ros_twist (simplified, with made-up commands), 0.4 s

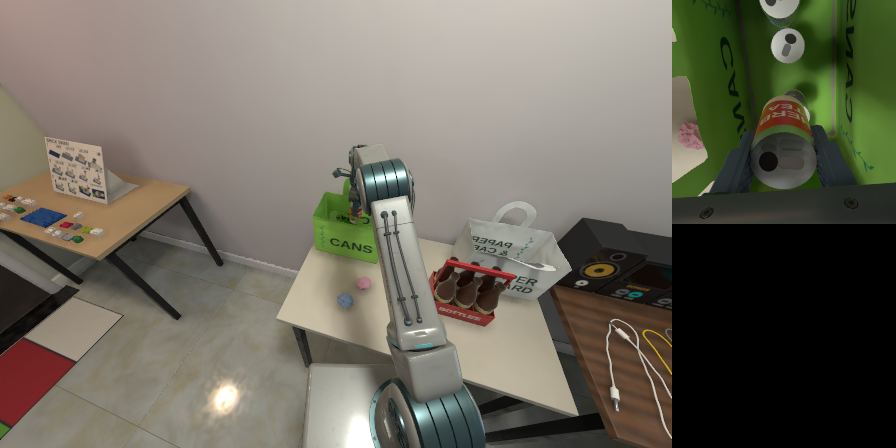R 702 80 940, -1 0 -100, 96 -28 -1, 44. Base. Head 1 44. Camera 6 152 1528, 72 1 -69, 2 -100 0

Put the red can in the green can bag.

twist: {linear: {x: 0.024, y: 0.033, z: -0.229}, angular: {x: 0.00, y: 0.01, z: 0.01}}
gripper: {position: 0.041}
cmd_vel: {linear: {x: 0.000, y: 0.000}, angular: {z: 0.000}}
head: {pan: 0.00, tilt: 0.00}
